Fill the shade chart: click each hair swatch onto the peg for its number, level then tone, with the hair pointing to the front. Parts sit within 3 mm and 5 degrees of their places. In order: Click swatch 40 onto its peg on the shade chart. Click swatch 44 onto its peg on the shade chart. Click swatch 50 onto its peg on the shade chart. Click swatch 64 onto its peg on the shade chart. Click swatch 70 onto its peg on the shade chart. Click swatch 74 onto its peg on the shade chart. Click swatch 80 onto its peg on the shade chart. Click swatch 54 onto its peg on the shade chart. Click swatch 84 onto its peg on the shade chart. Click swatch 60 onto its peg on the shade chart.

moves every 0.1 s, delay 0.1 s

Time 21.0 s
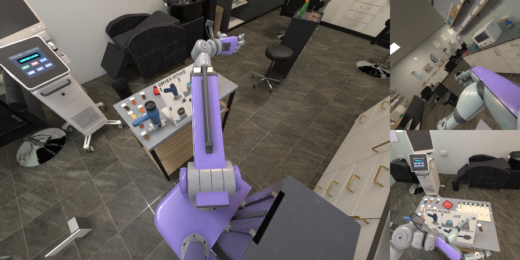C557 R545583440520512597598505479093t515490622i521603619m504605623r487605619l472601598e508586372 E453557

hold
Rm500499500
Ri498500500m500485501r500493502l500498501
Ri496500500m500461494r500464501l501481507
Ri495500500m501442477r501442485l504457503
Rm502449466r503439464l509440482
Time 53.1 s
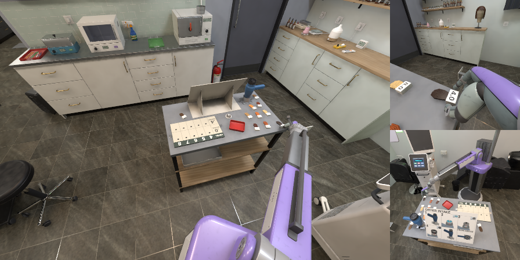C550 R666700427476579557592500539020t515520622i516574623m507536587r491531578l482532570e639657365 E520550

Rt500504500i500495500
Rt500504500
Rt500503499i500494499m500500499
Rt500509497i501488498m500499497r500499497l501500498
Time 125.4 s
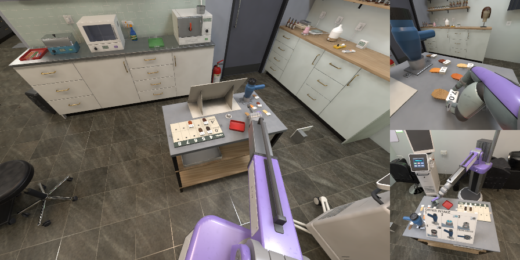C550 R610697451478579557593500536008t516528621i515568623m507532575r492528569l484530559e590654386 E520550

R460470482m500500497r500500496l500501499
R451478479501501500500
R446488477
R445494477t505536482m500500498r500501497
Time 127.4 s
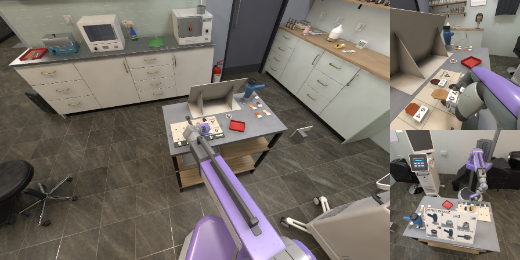C550 R508685409481578560595500531008t515528621i515568623m507532570r492529565l483531557e502643345 E520550

R453511481
R464517485499500501500
R478520491
R490518496
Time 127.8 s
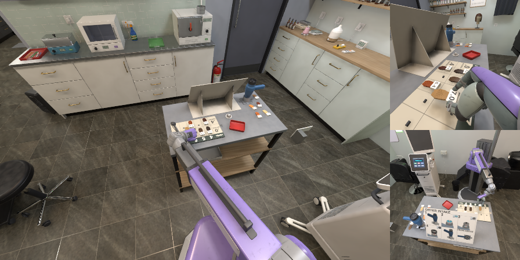C550 R490689402481578560595500530008t515528621i515568623m507532570r492529565l483531557e486647340 E520550

R498512498500500500500
R501506499
hold
hold
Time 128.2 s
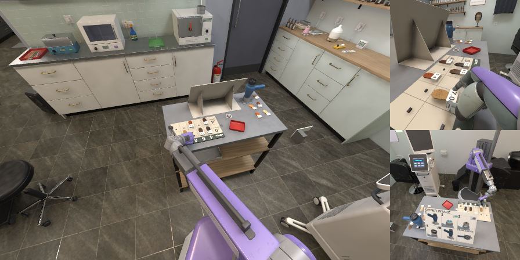C550 R487695401481578560595500530008t515528621i515568623m507532570r492529565l483531557e484652339 E520550

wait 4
R501499500
hold
hold
R500500499500501500500
R500501499500502499500
R500502499
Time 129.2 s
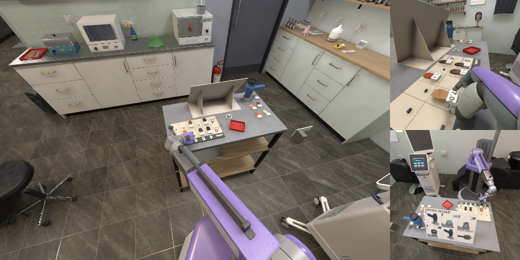C550 R487695401481578560596500529008t515528621i515568623m507532570r492529565l483531557e484652339 E520550

R500503500t506535483
R501504499
R501504499
hold
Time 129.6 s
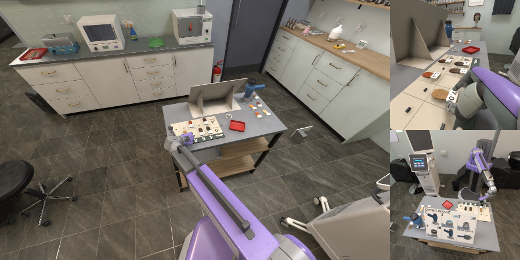C550 R487696401483578560596499528008t516528621i515568623m507532570r492529565l483531557e483653340 E520550

hold
hold
R501502500
R501505500
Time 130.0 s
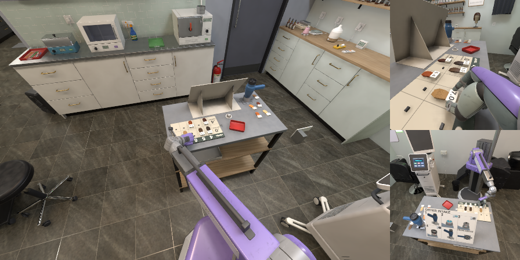C550 R487697401483578560596499528008t516528621i515568623m507532570r492529565l483531557e483654339 E520550

R501506500
R500508500
R500508500
R500508501
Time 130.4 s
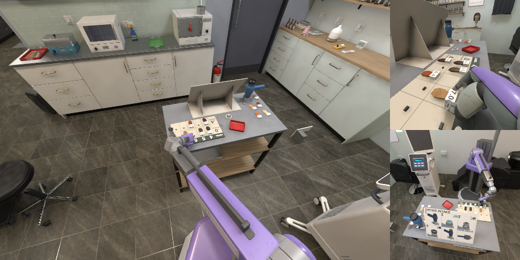C550 R487698401483578561596499528008t519528621i516567623m507532570r492529565l483531557e483655340 E520550

R500508501t501535483
R500507501t501537481i507457481
R500503501
R500499501
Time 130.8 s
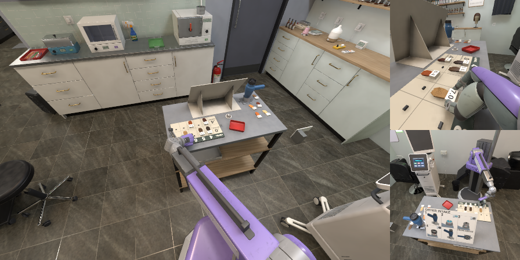C550 R487699401483577561596499528007t519528621i516568623m507532570r492529565l483531557e483655340 E520550

R501496501
R501494501
hold
R501495500
